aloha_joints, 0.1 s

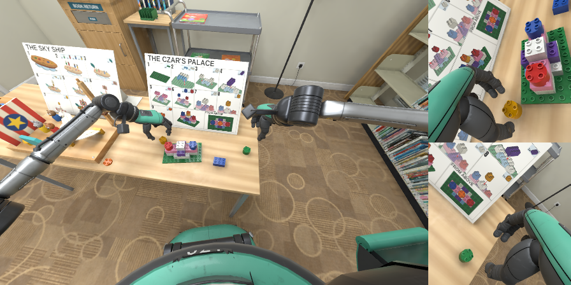R joints 95 73 -99 136 -136 71 -104, 438 -204 153, 0 0 -100, 100 -6 0, 43, tips 15 18 124, 24 76 126, 7 76 125, -10 40 66, -21 39 59. L joints 48 42 -45 86 79 -65 -42, 541 166 50, -1 1 -100, -40 92 1, 49, tips 15 -15 124, 23 -79 125, 6 -79 125, -10 -40 66, -21 -40 59. Torso joints 230. Base. Camera 139 -9 530, 57 -8 -81, -12 -99 2
[0.843, 0.740, -0.784, 1.506, 1.383, -1.138, -0.738, 0.51, 0.015, -0.015, 0.124, 0.023, -0.079, 0.125, 0.006, -0.079, 0.125, -0.010, -0.040, 0.066, -0.021, -0.040, 0.059, 1.654, 1.270, -1.723, 2.379, -2.369, 1.235, -1.807, 0.45, 0.015, 0.018, 0.124, 0.024, 0.076, 0.126, 0.007, 0.076, 0.125, -0.010, 0.040, 0.066, -0.021, 0.039, 0.059, 0.230, 0.000, 0.000, 0.000]

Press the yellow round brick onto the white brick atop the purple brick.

[0.817, 0.724, -0.788, 1.469, 1.388, -1.107, -0.786, 0.43, 0.015, -0.019, 0.124, 0.023, -0.074, 0.125, 0.006, -0.074, 0.125, -0.010, -0.040, 0.066, -0.022, -0.040, 0.058, 1.654, 1.270, -1.722, 2.379, -2.370, 1.235, -1.807, 0.45, 0.015, 0.018, 0.124, 0.024, 0.076, 0.126, 0.007, 0.076, 0.125, -0.010, 0.040, 0.066, -0.021, 0.039, 0.059, 0.230, 0.000, 0.000, 0.000]
